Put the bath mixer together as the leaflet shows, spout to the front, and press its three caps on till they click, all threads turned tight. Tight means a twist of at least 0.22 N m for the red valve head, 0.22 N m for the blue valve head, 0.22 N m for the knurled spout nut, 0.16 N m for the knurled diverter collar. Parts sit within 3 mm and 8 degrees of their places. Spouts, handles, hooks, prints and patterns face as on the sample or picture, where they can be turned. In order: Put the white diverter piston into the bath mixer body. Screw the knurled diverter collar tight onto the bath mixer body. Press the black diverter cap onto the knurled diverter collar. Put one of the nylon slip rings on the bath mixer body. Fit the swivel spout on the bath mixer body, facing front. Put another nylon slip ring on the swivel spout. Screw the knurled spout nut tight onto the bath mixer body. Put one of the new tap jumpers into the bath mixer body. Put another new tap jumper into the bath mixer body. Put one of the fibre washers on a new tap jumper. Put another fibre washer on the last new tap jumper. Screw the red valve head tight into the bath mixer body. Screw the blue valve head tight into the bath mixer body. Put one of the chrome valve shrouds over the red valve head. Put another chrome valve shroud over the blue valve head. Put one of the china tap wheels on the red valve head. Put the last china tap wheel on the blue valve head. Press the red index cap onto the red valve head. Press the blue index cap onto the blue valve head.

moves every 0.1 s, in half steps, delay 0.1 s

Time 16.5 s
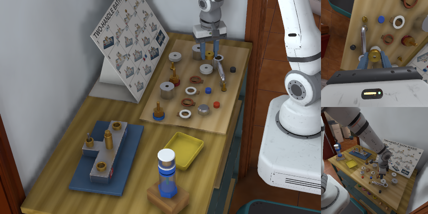C540 R532782647500600501404501474035e577657600

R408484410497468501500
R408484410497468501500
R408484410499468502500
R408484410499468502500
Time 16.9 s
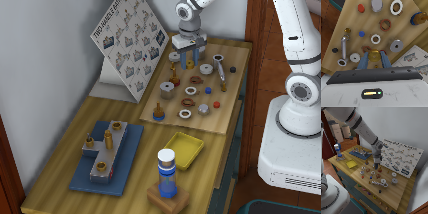C540 R514778629500600500412500453035e572657592

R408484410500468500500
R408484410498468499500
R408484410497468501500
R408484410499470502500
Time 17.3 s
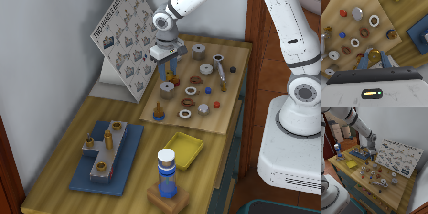C540 R495775610501600500425501434035e565658585

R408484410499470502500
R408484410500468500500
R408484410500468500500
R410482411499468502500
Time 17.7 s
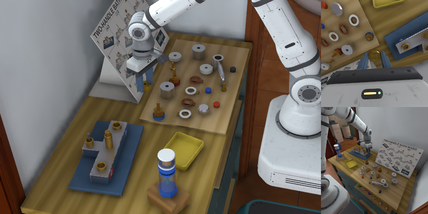C540 R477771592501600501441501419035e555662579

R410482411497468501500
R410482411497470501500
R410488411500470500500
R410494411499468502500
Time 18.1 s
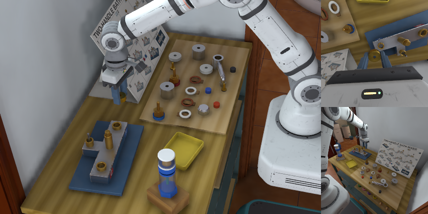C540 R458768574501600500460500408035e544669572

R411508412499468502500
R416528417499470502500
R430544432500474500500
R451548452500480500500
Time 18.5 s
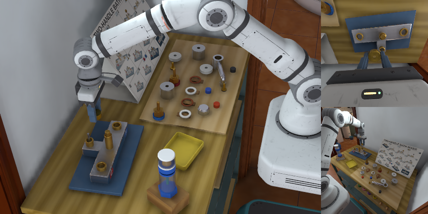C540 R440771556500600500482500402035e530681564

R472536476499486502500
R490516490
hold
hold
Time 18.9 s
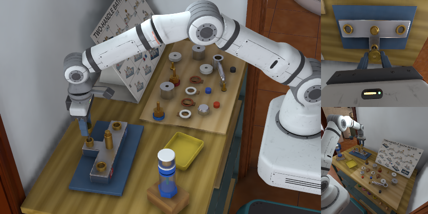C540 R435777551500600500490500400035e523690561

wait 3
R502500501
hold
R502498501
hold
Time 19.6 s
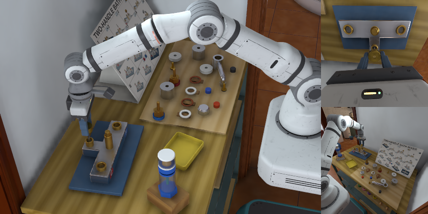C540 R435777551500600500490500401035e523690561

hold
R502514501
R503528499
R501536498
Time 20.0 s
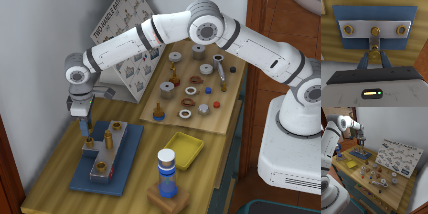C540 R436779551500600500490500401035e523690561

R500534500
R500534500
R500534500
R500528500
